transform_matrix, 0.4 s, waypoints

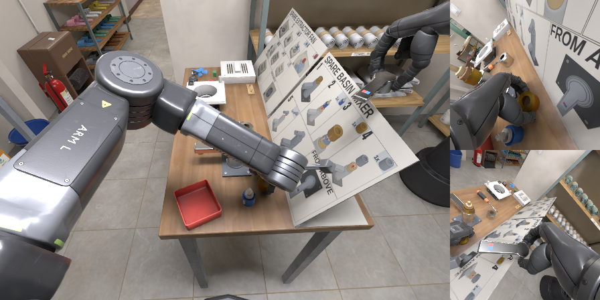R 522 -193 332, 0 0 -100, 87 49 0, 26, tips 11 25 124, 20 68 125, 6 63 124, -10 43 56, -22 42 51. L 458 -15 23, 0 0 -100, -95 -30 0, 47, tips 15 -14 125, 24 -76 126, 5 -76 126, -10 -43 56, -22 -42 51. Base. Head 13 46. Camera 86 17 546, 65 16 -74, 23 -97 -1
right matrix: -0.487 0.874 -0.001 0.522 0.874 0.487 -0.002 -0.193 -0.001 -0.002 -1.000 0.332; gripper: 0.026; thumb: 0.011 0.025 0.124; index: 0.020 0.068 0.125; middle: 0.006 0.063 0.124; ring: -0.010 0.043 0.056; little: -0.022 0.042 0.051
left matrix: 0.301 -0.954 0.001 0.458 -0.954 -0.301 0.002 -0.015 -0.001 -0.001 -1.000 0.023; gripper: 0.047; thumb: 0.015 -0.014 0.125; index: 0.024 -0.076 0.126; middle: 0.005 -0.076 0.126; ring: -0.010 -0.043 0.056; little: -0.022 -0.042 0.051
base: 0.000 0.000 0.000
head: 0.230 0.800

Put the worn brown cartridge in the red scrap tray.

right matrix: -0.487 0.874 -0.002 0.522 0.874 0.487 -0.001 -0.193 0.000 -0.002 -1.000 0.333; gripper: 0.011; thumb: 0.018 0.060 0.110; index: 0.020 0.042 0.115; middle: 0.006 0.054 0.121; little: -0.021 0.042 0.051
left matrix: 0.223 -0.975 -0.001 0.468 -0.975 -0.223 -0.001 0.000 0.000 0.001 -1.000 0.138; gripper: 0.063; thumb: 0.015 -0.008 0.125; index: 0.024 -0.085 0.126; middle: 0.007 -0.085 0.125; ring: -0.010 -0.039 0.063; little: -0.021 -0.039 0.056
